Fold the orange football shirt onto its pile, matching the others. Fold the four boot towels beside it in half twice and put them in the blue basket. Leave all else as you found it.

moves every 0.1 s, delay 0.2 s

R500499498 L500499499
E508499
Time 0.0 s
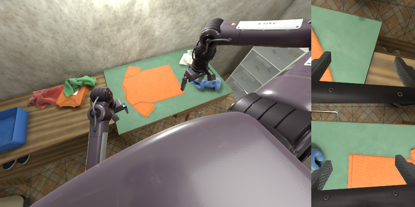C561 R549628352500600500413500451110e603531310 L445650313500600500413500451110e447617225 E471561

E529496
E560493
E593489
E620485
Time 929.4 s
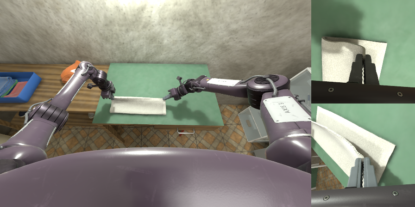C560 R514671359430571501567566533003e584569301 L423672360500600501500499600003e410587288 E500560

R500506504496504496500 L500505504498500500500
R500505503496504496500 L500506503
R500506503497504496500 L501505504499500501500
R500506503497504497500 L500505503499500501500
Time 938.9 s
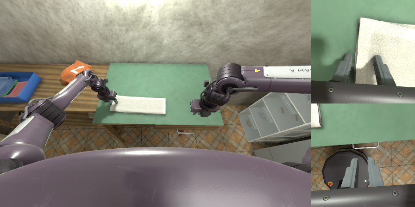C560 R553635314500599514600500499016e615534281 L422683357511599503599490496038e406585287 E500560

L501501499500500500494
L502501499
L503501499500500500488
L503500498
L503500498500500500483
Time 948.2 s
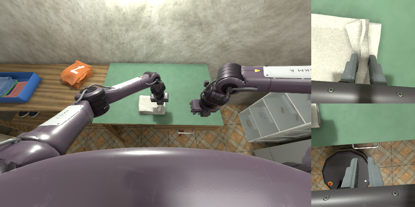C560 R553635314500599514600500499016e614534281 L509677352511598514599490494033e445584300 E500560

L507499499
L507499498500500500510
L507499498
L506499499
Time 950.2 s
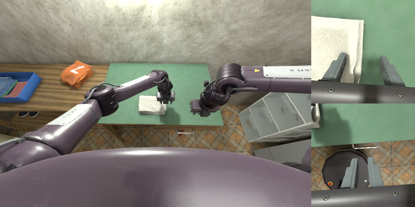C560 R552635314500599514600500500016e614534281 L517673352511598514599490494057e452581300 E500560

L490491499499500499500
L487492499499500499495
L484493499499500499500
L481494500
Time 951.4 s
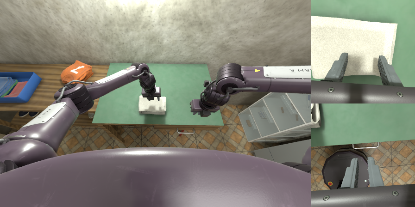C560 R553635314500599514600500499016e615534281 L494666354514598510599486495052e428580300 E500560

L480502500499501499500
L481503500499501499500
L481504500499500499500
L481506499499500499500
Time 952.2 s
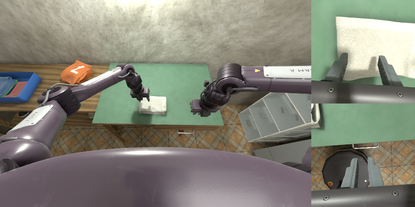C560 R553635314500599514600500499016e615534281 L478670354517598506598483495052e418580297 E500560

L487506499499500500500
L490505499499500500500
L494502499
hold
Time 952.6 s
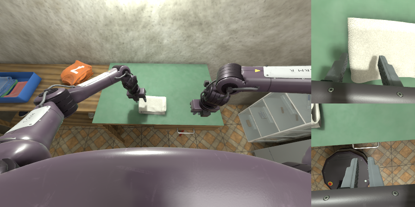C560 R553635314500599514600500499016e615534281 L473672354518598505598483495052e417581296 E500560

hold
hold
L500501499
L500504499
L499506499
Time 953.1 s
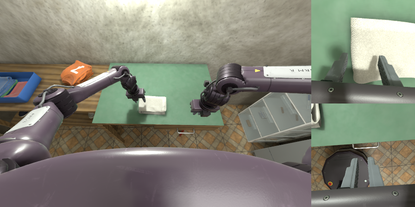C560 R553635314500599514600500499016e615534281 L473673354518598505598483495052e416581296 E500560

L499507499
L500507499
L500508499
L500508499
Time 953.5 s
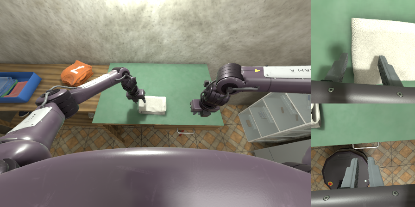C560 R553635314500599514600500499016e615534281 L473677354518598505598483495052e418582296 E500560

L500507499
L500506499
L499505498
hold
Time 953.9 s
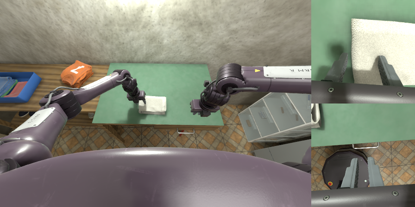C560 R553635314500599514600500499016e615534281 L473680354518598505598483495052e419583296 E500560

hold
hold
L500500499
L500501499
L500502499
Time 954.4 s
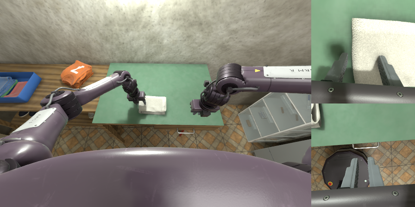C560 R553635314500599514600500499016e615534281 L473681354518598505598483495052e420583296 E500560

L500503499
L500503499
L500502499
L500502499
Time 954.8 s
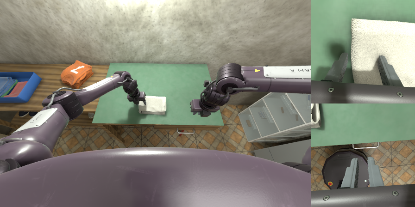C560 R553635314500599514600500499016e615534281 L473682354518598505598483495052e420584296 E500560

L500503499
L501502499500500500491
L503501499
L504500499500500500482
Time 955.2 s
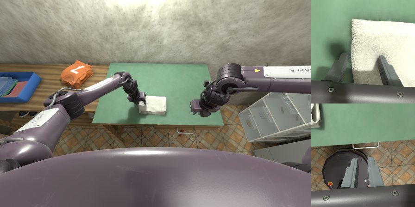C560 R553635314500599514600500499016e615534281 L473683355518598505598483495052e421584296 E500560

L504500499
L504500499500500500474
L501501499
L500502499500500501490
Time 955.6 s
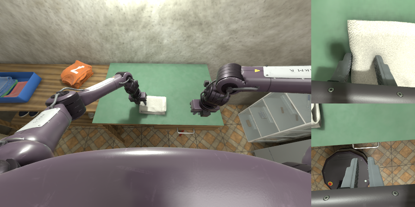C560 R553635314500599514600500499016e615534281 L475683355518598504598482495027e422584296 E500560

L502502499
L504502498500500500490
L505502498
L504503497500500500494
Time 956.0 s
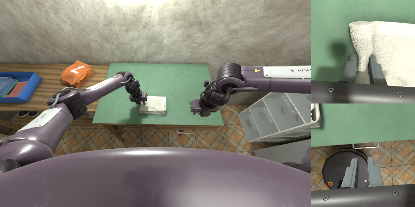C560 R553635315500599514600500499016e615534282 L476683355518598505598483495012e424584297 E500560

L504502496500500500494
L503503496499500500495
L502503496
hold
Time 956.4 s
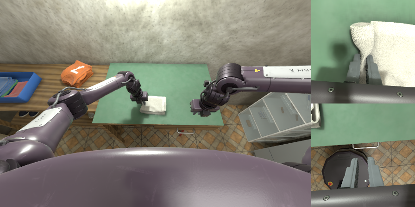C560 R553635315500599514600500500016e615534281 L477682355517598505598483495009e424584297 E500560

L501502496
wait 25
L500497498500500500500
L501494496
L502491496
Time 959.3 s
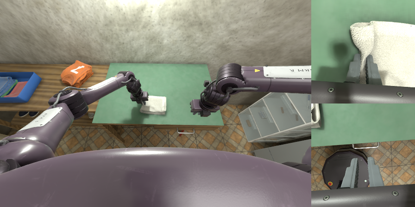C560 R553635314500599514600500499016e615534281 L477682355517598505598483495009e424584297 E500560

L501488497
L501485499
L501484499499500500500
L502483499
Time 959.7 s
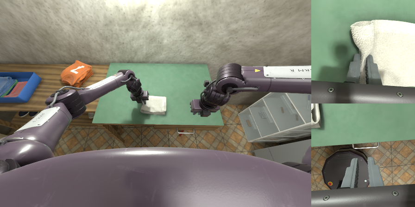C560 R553635314500599514600500499016e615534281 L478678354517598505599483495009e422583297 E500560

L502483498
L502483498500500501500
L502483498
L502483498500500501500
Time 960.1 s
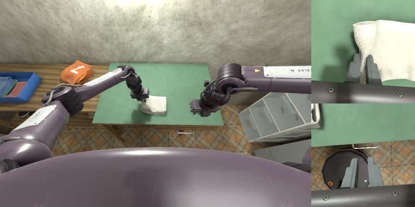C560 R553635314500599514600500499016e615534281 L479671354516599504599484496009e421580298 E500560

L502485498500500502500
L503486498
L503487498500500501500
L502488498
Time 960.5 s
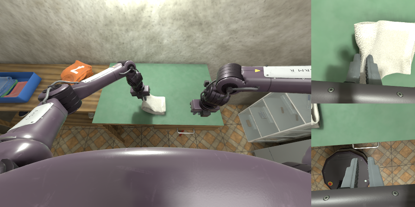C560 R553635314500599514600500499016e615534281 L481664354514599504599486496009e421578299 E500560

L502490498
L500494498
hold
hold
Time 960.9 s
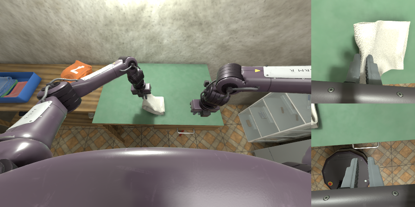C560 R553635314500599514600500499016e615534281 L482660353513599504599487496009e420577300 E500560

L499500499
hold
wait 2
L500495499500500501500
L501491499
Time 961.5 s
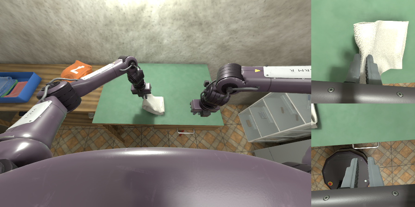C560 R553635314500599514600500499016e615534281 L482660353513599504599487496009e420577300 E500560

L502489499501500501500
L502488498e503492505
L502487498500499501500e503489506
L502487498500499502500e504489506
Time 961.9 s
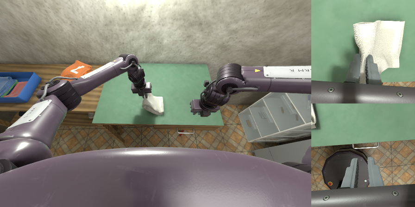C560 R553635314500599514600500499016e615534281 L482656353512599505599488496009e421575301 E500560

L502486498e504489506
L502486498500499501500e504489506
L502486498500499502500e505487506
L502485498e505484507
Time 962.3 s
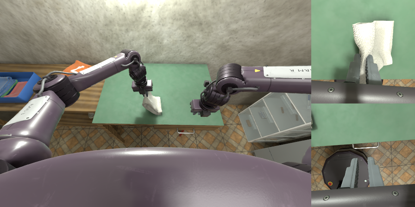C560 R553635314500599514600500499016e615534281 L484650353510599505599490497009e421570303 E500560

L502485498500499502500e503482506
L502486497e505483507
L503486497500497502500e505486505
L502486497500494502500e505488504
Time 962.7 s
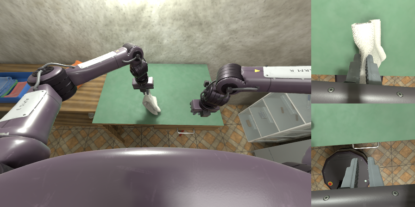C560 R553635314500599514600500500016e615534281 L485645353508600505600492498009e422563306 E500560

L502486497500489501500e505487504
L501486497500485501500e505486504
L501486496499484501500e506486504
L502486496499484501500e505485503
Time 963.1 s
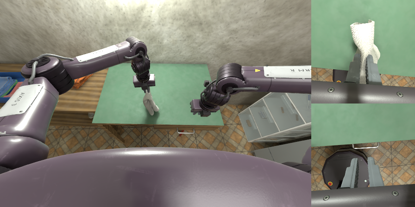C560 R553635314500599514600500499016e615534281 L486638352505600506599494514009e423557307 E500560

L502487496500483501500e505484503
L502488495500483501500e506484503
L501488495499483501500e506486502
L501488495499483501500e507488502
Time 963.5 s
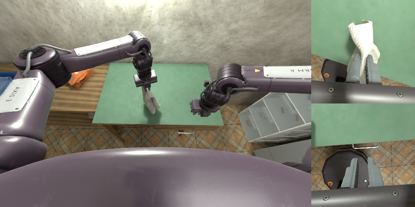C560 R553635314500599514600500500016e615534281 L487633350502600507594496535008e424550309 E500560

L500490495500483501500e506488502
L500490495500483500500e504485502
Re498497503 L500490495500483499500e503483500
L500491496500482499500e502482500
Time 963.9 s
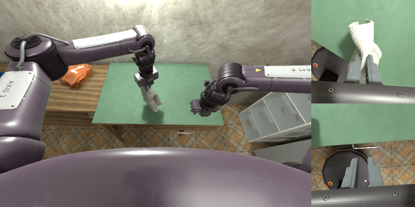C560 R553634314500599514600500500016e615533281 L488628349499600506582497557008e426543309 E500560

L499493495501481499500e501482499
L500491496501481498500e502483499
L500492496501481498500e500484498
L499493495501482498500e500486498
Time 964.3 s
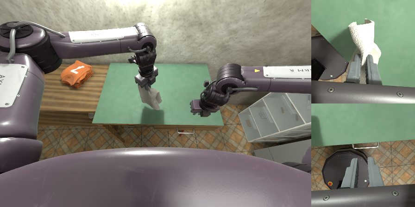C560 R553635314500599514600500499016e615534281 L488625347499600507564495577008e426536309 E500560

L499493495501483498500e500488498
L499493496500483498500e503490499
L499494496500483499500e503491499
L500495496501484499500e503492499
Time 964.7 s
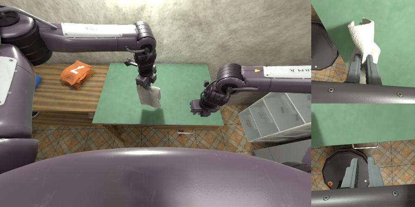C560 R553635314500599514600500499016e615534281 L488622346500600508539493592008e426530308 E500560

L500496496501486498500e501495499
L499495496501487498500
L498496496500487499500
L499497496500488499500e502498500
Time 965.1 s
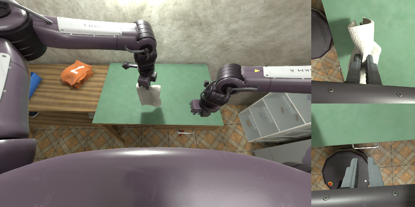C560 R553635314500599514600500499016e614534281 L489620345500600509518491598008e425527307 E500560

L500497497501489499500e503494499
L500497497501491499500
L499498498500494499500
Le502498500
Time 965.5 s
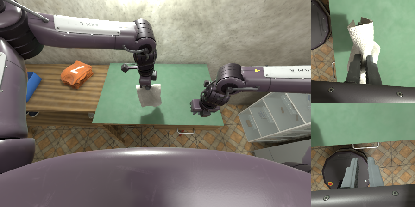C560 R553635314500599514600500500016e615534281 L489619344500600510504490599008e426525307 E500560

hold
hold
hold
hold
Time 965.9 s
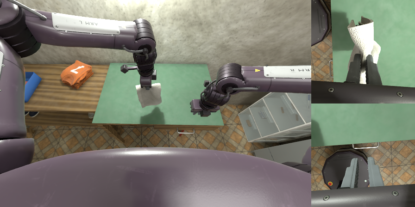C560 R553635314500599514600500499016e615534281 L489619344500600510500490600008e426524306 E500560

hold
hold
hold
hold
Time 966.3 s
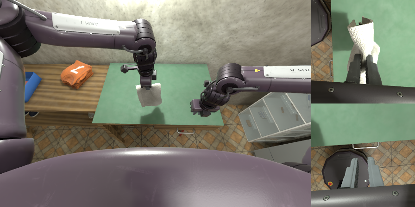C560 R553635314500599514600500499016e615534281 L489619344500600510501490600008e426524306 E500560

hold
hold
hold
hold
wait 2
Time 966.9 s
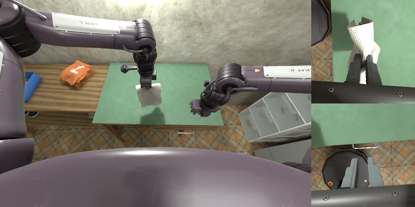C560 R553635314500599514600500499016e615534281 L489619344500600510501490600008e426524306 E500560

hold
B501503500
B502509500
B503516500
B504523499
B505530499
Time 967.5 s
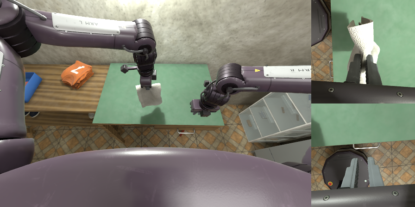C560 R552635315499599514600501500016e613534282 L488619344500600510501490600008e424524307 E500560

B506537499
B507542499
B508547499
B509552499
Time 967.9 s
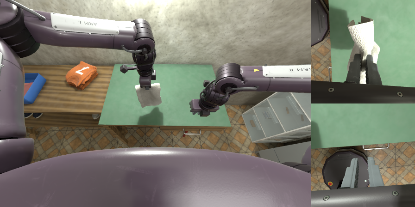C560 R552635314500599514600500500016e611534282 L488619344500600510501490600008e422524307 E500560

B510556499
B510560499
B511563499
B511566499
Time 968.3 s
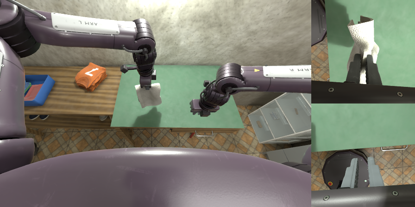C560 R552635314500599514600500499016e610534282 L488619344500600510501490600008e421524307 E500560

B512567499
B512568498
B512569498
B511569498
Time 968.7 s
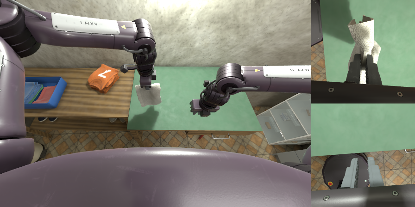C560 R553635314500599514600500499016e615534281 L489619344500600510501490600008e426524307 E500560

B511568499
B512566499
B511563499
B510560498
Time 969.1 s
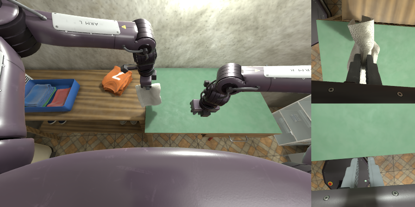C560 R553635314500599514600500499016e615534281 L489619344500600510501490600008e426524307 E500560

B510557498
B510553499
B508548499
B507542499
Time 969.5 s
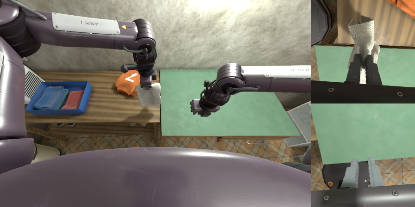C560 R553635314500599514600500499016e612534282 L489619344500600510501490600008e423524307 E500560

B506536499
B505530500
B504524500
B503517500
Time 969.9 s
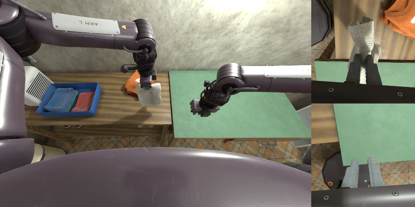C560 R553635314500599514600500499016e614534281 L489619343500600510500490600008e425524307 E500560

B502510499
B501505500
B501505500
B503512500
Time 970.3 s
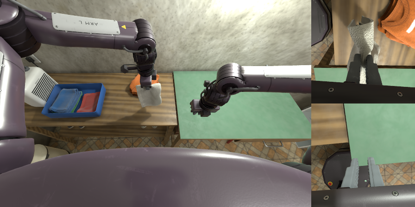C560 R553635314500599514600500499016e615534281 L489619344500600510500490600008e427524306 E500560

B506522499
B508531500
B509539500
B510546500
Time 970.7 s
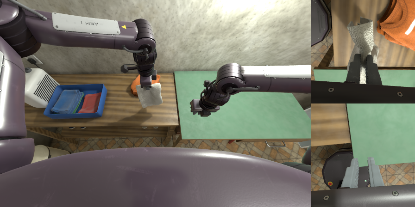C560 R551635315499599514600501499016e610534283 L487619344499600510501490600008e421524307 E500560

B512552499
B514556499
B515560499
B515563500
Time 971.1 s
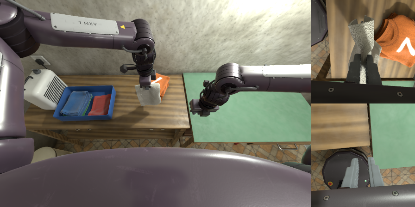C560 R552635314500599514600500500016e611534282 L488619344500600510500490600008e422524307 E500560

B515565500
B516566499
B516566499
B515564499
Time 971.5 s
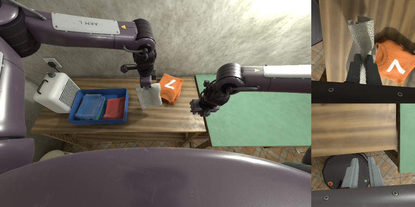C560 R552635314500599514600500500016e614534281 L488619344500600510500490600008e426524306 E500560

B515561500
B514557500
B513552499
B511546499
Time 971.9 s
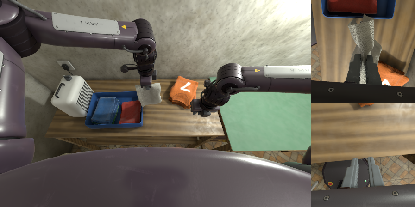C560 R553635314500599514600500499016e615534281 L489619344500600510500490600008e426524306 E500560

B509539500
B507532500
B506524500
B504516500
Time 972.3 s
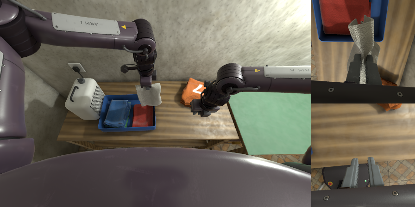C560 R553635314500599514600500499016e616534281 L489619343500600510500490600008e427524306 E500560

hold
hold
hold
hold
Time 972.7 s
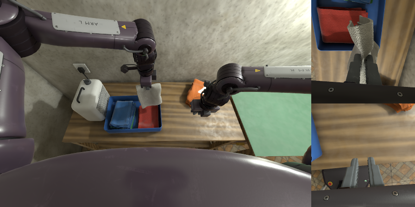C560 R553635314500599514600500499016e616534281 L489619343501600510500490600008e427524306 E500560

hold
hold
hold
hold
